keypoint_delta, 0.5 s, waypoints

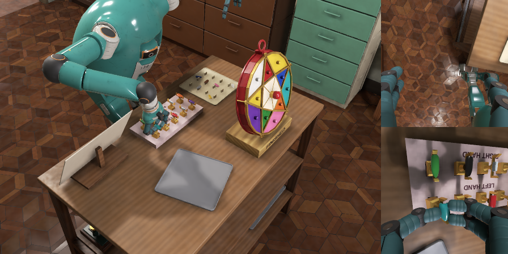R -108 1031 1094, 11 95 30, 59 -30 75, 8, tips 0 -13 130, 12 12 130, -12 12 131. L 211 880 1766, 1 100 -1, -50 0 -87, 126, tips 0 75 145, 12 -74 147, -12 -74 147. Base. Camera 1090, 1 68 73, 100 -2 0

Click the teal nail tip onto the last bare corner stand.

R493512487528482545517480530t500504497i500497499m500498499 L500500500 B500500500
